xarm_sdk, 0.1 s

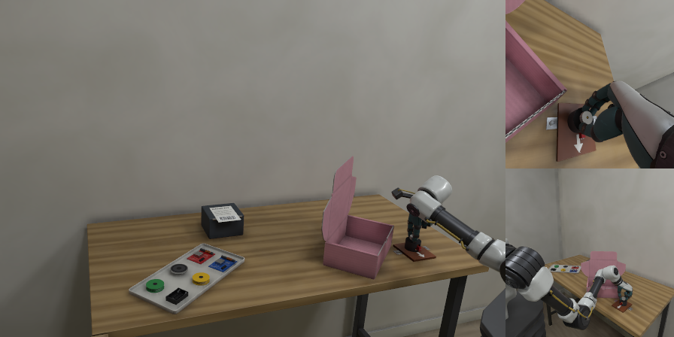R 542 -422 854, 0 0 -100, 59 -81 0, 19, tips 15 27 125, 24 61 126, 6 62 126, -10 40 66, -21 39 60. Base. Camera -51 903 1510, 68 -66 -32, -69 -72 4
arm.set_servo_cartesian([542.3, -422.3, 854.3, 179.9, 0.2, 36.3])
arm.set_gripper_position(166)
arm.move_thumb(15.2, 27.4, 125.2)
arm.move_index(24.0, 60.8, 126.1)
arm.move_middle(5.9, 61.5, 126.0)
arm.move_ring(-10.2, 40.1, 66.2)
arm.move_little(-21.2, 39.4, 59.9)
base.move(0.0, 0.0, 0.0)

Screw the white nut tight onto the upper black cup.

arm.set_servo_cartesian([542.2, -421.5, 854.3, 180.0, 0.2, 36.7])
arm.set_gripper_position(8)
arm.move_thumb(18.2, 57.4, 113.2)
arm.move_index(22.0, 47.8, 120.1)
arm.move_middle(5.9, 48.5, 119.0)
arm.move_ring(-10.2, 40.1, 63.2)
arm.move_little(-21.2, 39.4, 57.9)
base.move(0.0, -0.1, 0.0)
